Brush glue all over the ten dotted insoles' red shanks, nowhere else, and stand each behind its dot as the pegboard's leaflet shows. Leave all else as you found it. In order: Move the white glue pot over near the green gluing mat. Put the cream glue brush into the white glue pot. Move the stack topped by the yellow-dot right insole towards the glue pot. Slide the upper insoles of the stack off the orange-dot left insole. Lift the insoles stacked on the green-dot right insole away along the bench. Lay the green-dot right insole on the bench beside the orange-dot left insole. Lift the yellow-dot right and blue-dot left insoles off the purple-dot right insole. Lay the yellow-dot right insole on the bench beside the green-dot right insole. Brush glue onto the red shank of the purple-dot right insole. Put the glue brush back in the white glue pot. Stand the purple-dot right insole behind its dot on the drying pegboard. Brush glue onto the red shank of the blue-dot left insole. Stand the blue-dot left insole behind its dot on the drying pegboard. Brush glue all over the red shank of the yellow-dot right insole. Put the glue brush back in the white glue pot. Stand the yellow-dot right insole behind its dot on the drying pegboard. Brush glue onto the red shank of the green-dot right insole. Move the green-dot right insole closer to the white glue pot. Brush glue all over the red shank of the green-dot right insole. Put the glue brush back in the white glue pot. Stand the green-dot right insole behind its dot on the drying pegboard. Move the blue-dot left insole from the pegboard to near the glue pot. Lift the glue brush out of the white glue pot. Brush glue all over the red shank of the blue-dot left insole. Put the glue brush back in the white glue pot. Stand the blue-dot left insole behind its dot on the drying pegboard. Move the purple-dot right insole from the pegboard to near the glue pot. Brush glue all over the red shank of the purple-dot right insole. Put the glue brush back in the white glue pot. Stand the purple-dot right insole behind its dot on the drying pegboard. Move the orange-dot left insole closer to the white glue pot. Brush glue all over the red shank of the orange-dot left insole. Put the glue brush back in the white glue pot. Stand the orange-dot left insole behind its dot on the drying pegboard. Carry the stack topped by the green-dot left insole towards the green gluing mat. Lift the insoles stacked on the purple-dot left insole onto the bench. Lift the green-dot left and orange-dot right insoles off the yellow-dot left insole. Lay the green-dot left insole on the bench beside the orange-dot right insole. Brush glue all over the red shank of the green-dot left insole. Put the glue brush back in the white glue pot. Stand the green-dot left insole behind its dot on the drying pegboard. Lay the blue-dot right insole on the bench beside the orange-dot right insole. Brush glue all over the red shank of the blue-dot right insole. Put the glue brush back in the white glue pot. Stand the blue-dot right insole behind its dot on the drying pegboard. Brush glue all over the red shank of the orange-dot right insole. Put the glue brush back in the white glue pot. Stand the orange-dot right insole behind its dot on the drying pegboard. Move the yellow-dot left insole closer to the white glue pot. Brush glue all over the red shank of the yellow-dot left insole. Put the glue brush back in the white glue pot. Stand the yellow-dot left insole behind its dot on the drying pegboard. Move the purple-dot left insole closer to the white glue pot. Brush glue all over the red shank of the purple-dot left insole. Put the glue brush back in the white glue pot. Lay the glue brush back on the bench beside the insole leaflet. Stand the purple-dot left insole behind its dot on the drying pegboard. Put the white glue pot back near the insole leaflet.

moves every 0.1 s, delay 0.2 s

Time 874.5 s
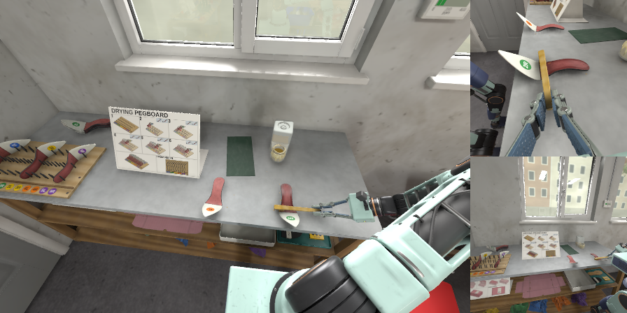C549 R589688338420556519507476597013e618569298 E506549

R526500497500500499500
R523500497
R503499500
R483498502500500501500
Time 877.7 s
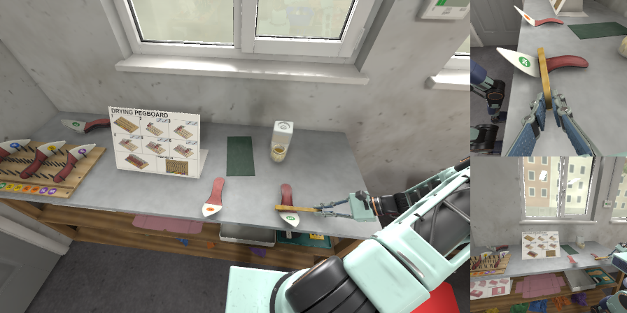C549 R591688338423561520506477597013e617566298 E506549

R504499500
R483498502
R473499503
R474501502
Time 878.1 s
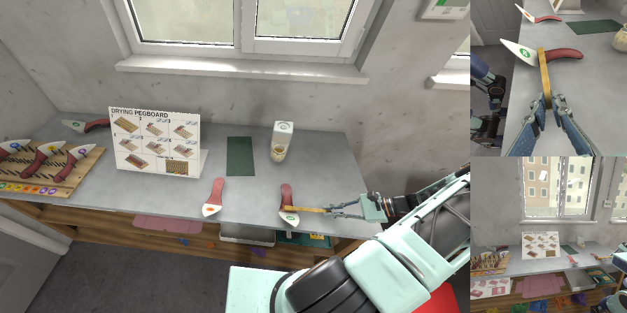C549 R598688337423560520507477597013e618569297 E506549

R486501501500500499500
R498501500
R511501499
R521501498
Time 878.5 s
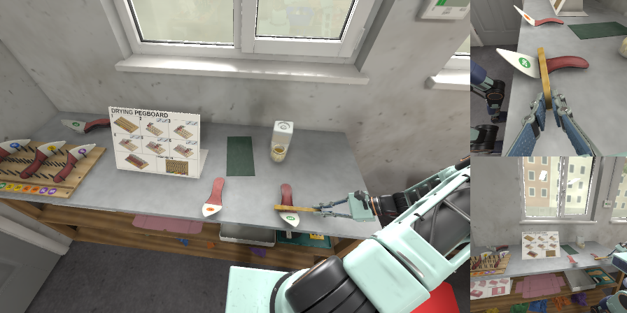C549 R589688338424561520506477597013e616565298 E506549

R524500497500501499500
R521499498
R513500499
hold
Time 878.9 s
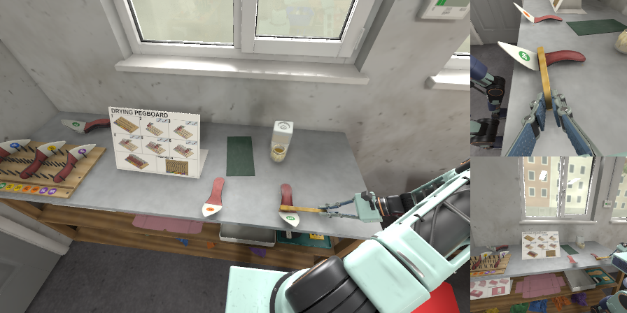C549 R596688337424562520507477597013e617567298 E506549

R500500500
hold
hold
hold
